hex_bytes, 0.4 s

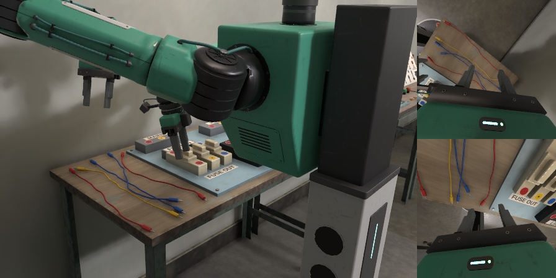R -69 435 1082, 23 97 -6, 25 0 97, 56. L -314 298 1099, -8 95 -29, -96 0 28, 56. Base. Camera 558, 1 34 94, 100 -2 0

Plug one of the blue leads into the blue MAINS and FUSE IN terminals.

8795ADAA779E76969D7DF6458A38C26BF8E7B5C7DF800800800
